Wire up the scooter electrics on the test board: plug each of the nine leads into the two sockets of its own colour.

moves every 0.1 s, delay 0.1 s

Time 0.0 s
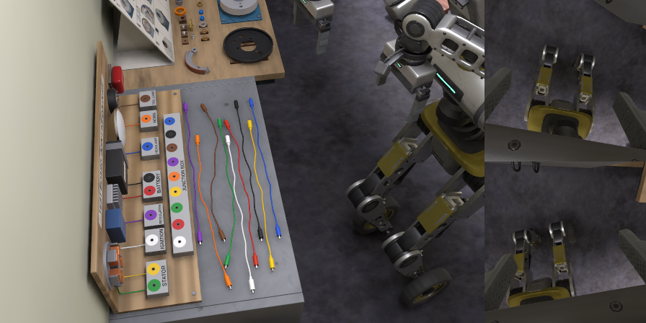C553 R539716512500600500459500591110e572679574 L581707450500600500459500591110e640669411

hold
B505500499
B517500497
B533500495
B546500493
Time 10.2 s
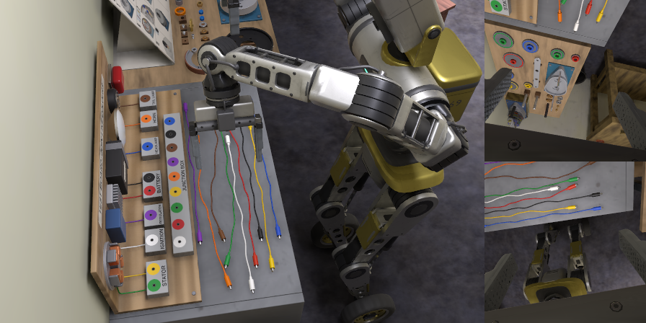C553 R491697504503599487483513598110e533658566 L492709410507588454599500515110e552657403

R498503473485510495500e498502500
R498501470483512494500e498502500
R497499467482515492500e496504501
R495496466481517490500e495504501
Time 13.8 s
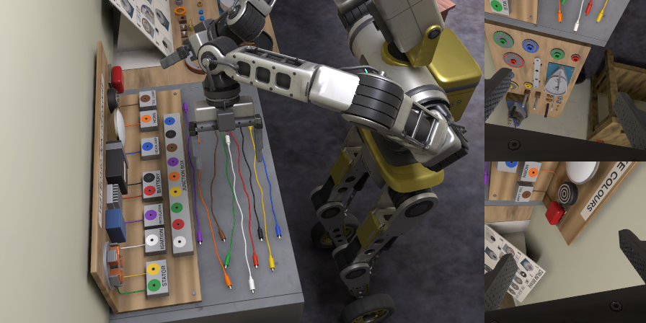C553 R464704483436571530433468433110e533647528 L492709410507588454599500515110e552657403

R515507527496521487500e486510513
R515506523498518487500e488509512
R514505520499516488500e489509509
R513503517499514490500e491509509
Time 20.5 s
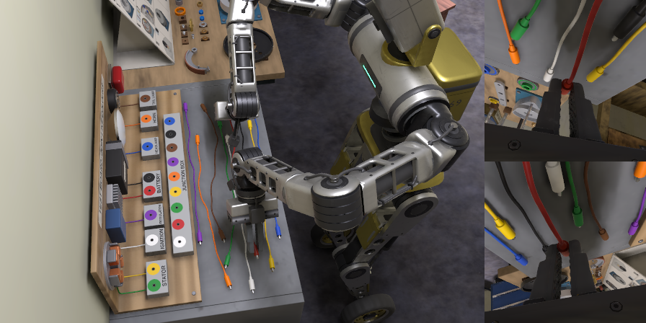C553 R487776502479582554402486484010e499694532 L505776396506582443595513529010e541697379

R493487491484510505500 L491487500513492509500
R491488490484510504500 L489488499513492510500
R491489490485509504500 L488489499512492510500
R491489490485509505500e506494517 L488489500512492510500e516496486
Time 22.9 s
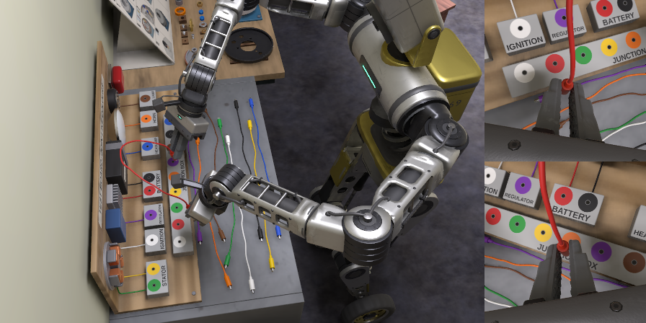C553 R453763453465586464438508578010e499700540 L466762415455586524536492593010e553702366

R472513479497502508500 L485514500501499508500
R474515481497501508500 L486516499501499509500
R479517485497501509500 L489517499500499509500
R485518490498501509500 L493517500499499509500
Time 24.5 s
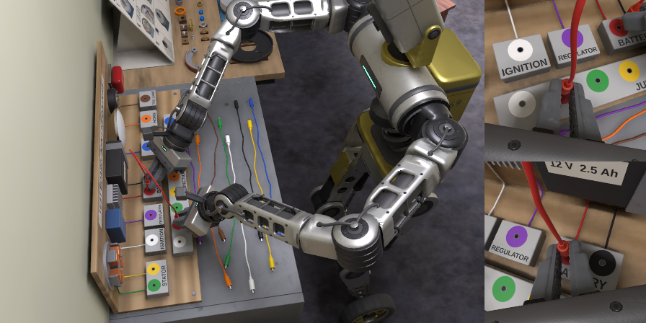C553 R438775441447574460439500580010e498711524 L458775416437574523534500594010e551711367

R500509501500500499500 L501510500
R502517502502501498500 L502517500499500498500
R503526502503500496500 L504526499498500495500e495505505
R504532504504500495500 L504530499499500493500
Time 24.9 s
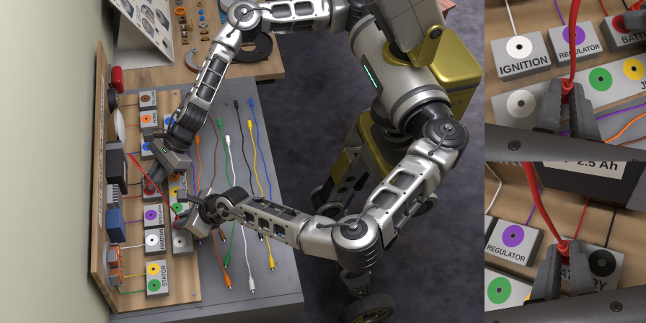C553 R437778441446574459439500580010e498714523 L458778416436574522534501594010e550713368

R505531504504500494500 L505531499499500493500
R505531504 L505531499
L505532499498500492500
hold
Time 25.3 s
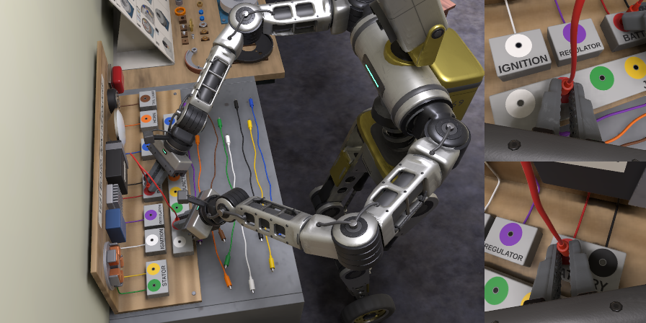C553 R437778441446574459439500579010e498715523 L458778416436573523535501594010e550714368

R505529504 L505530499
R503519503504501495500 L503520499499500494500
R502509502502501497500e500496500 L501509500500500497500
R501505502501500498500 L501505500
R501503502 L500503500500500498500
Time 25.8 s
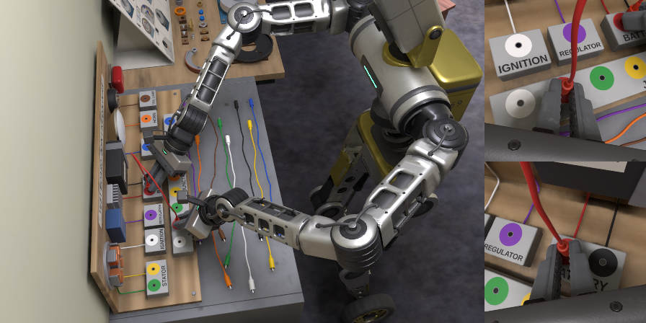C553 R437778441446574459440500580010e498714524 L458778416436574523535501594010e550713367

R501502502501500499500
hold
hold
hold
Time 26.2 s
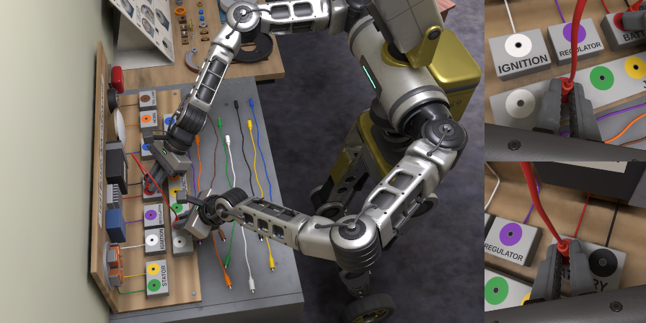C553 R437778441447574459439500579010e498713524 L458778416437574523535501594010e550713367

hold
hold
hold
hold
R501501502501501499510 L500501500500500499510
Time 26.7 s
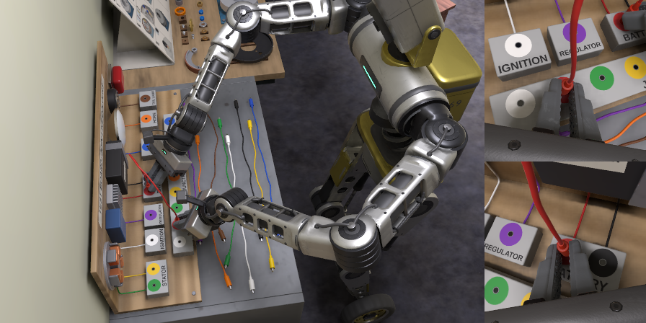C553 R437778441447574459439500579010e498713524 L458778416437574523535501594010e550713367

R501500502501501499509 L501500500500500499509
R503495502 L502495499
R506489503 L505489497
R511481508501499500500 L510483496
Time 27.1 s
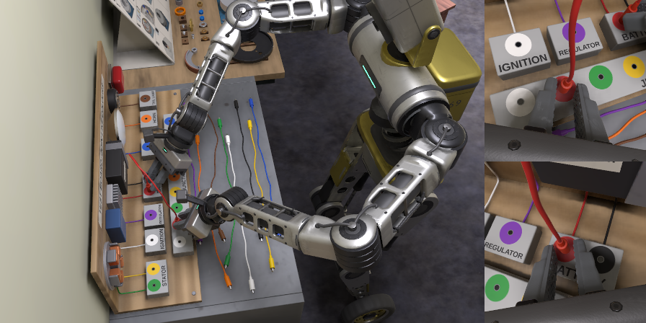C553 R438777442447575460440500580019e498712525 L459777415438575523535500594019e551713367

R517473513502498499500 L513477496499501499500
R523467517504497498500 L514473495496503497500
R528464518506496497500e504468522 L514471496495504495500e509478495
R530463517509495496500 L514466498493505494500e505475499
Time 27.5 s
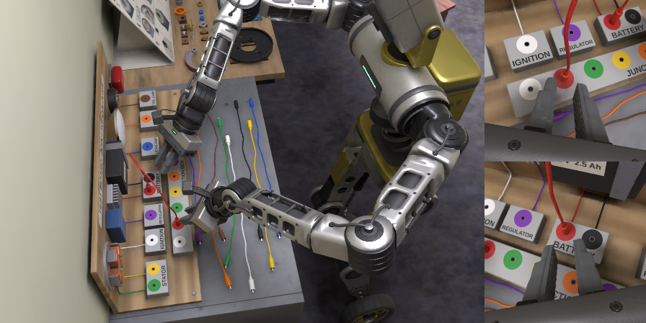C553 R447764448450577461437498578019e498704533 L464766413440577522538503593019e555707363

R532463515511493495500 L513461498491507493500e503474502
R532464514512492495500 L511459500490508492500
R530468516513491494504 L512462502489509491504
R525478522514490493500 L515474503489509490500
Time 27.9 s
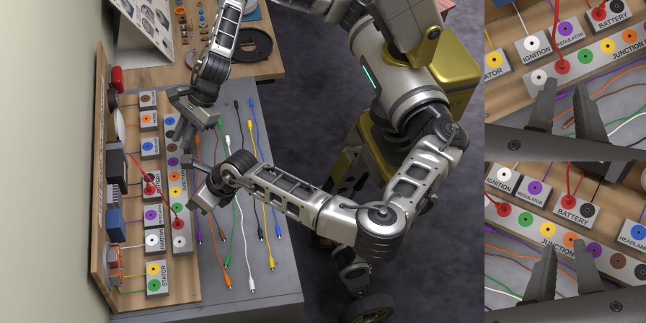C553 R460748455458586470429490570019e501690540 L470749413451586516548511587021e557696364

R521489528515490493500 L518487503488509490500
R517498534515490493500 L519497503488509490500
R514503537515490494500e505494514 L521502503488510489500
R513505539515490494500e506493514 L522504503487510489500
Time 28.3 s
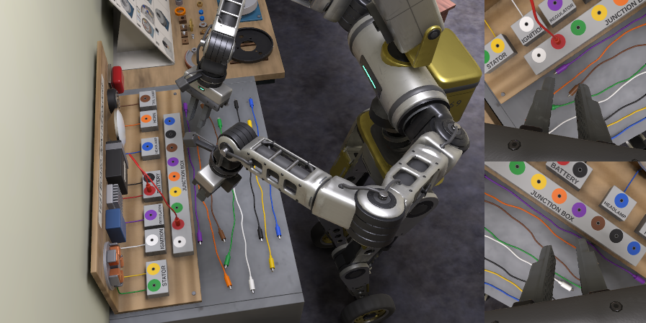C553 R470744471472595487417483553023e504684547 L480744415470595504564517575023e554688369

R513504539515490493500 L522505504487510490500
R514506538516490493500 L522506504488510490500
R514508536516490494500 L521508503488509490500e492491512
R516514534515490494500 L521514503487509490500
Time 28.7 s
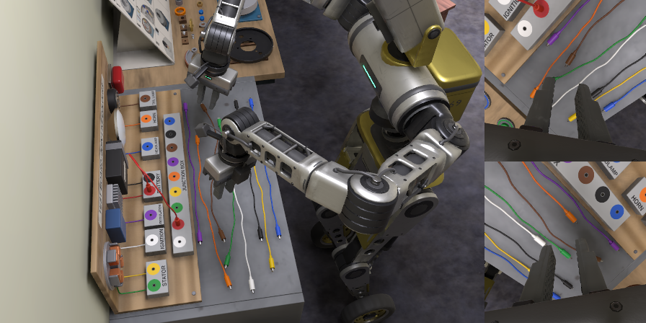C553 R475746486481598504409481537023e506683552 L488746416482598491576519562023e551686372

R517520533515490493500 L520520503487510489500
R518525532515490493500 L519525503488510489500
R519527529515490494500 L518527503488510490500
R520527529515490494500 L518528503487510490500
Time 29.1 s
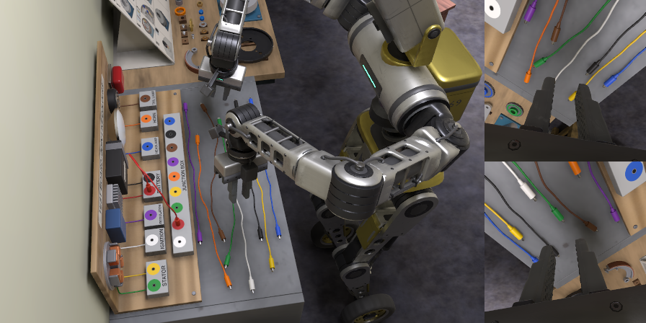C553 R483755500488596523403484518023e507685555 L497755417496596474587516546023e546685378

R520527529515491493500e497506497 L518527503487510490500
R518528526515491494500 L516528503488510490500
R515529522515490494500 L514529502488509490500e482511525
R510529515514490494500 L509530501488509490500
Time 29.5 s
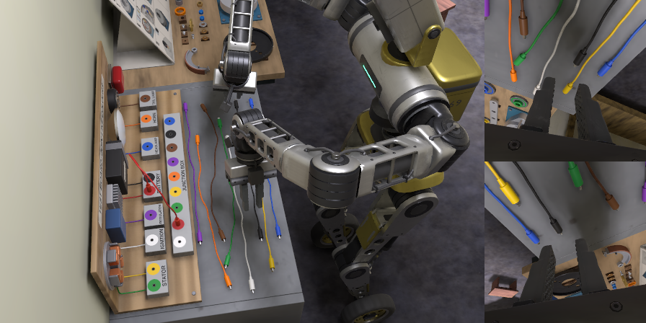C553 R491768512492590544400491500023e505688554 L504768419505590456595509529023e539689386

R506528509513491494500 L505528502489509491500
R503521504510494496500 L503521501492506493500
R502513502506496498500 L502513500495504496500
R501506501503498499500 L501506500
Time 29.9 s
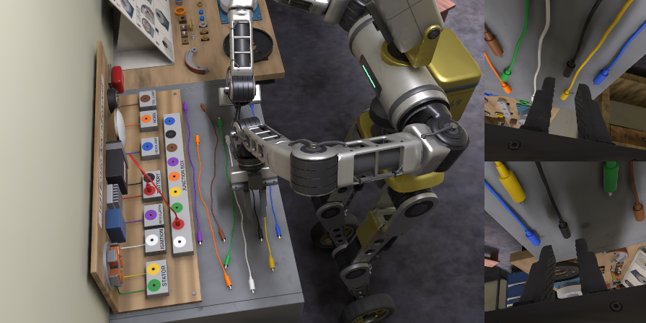C553 R493778516492581558401499487023e501695546 L507778419510581442598501518023e532696396

hold
R500500500
hold
R500500501 L500500499499500500500
R499502505504500500500 L500502495496500499500
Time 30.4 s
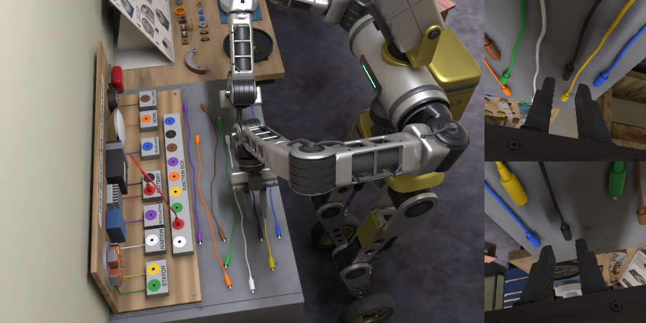C553 R494779516492580559401500486023e500696544 L507779419510580441599501517023e531697398

R498504509508500501500 L501504491493500498500
R498506511510500502500 L501506488490501498500
R498508512510500501500 L501507488489501498500
R498510510509500501500 L502509490491500499500
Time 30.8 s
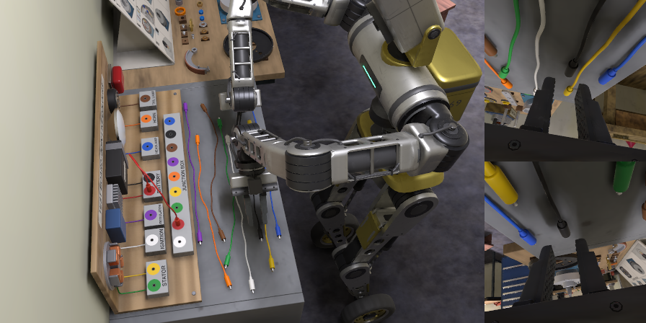C553 R493782521491571570401500486023e499699540 L507782414511571430599500516023e529700402

R499511507506500501500 L501510493494500500500
R499510503e499504492 L500511497
R500509501501500500500e499504494 L499510499e498505505
R500505500 L496506499
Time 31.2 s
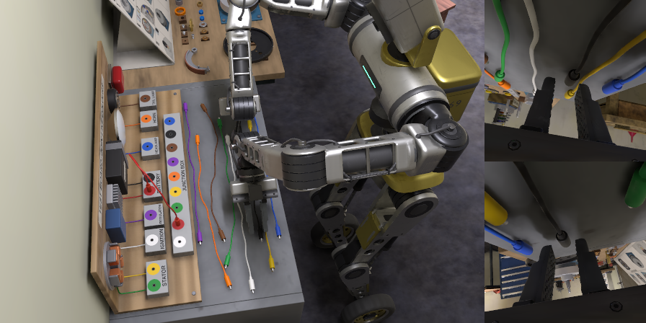C553 R492786523490567574401500486023e498702536 L508786412512567427599500516023e528704404

R500503500 L494502499
R500503500 L496502499
R500504500 L498504500
R500503500 L500504500
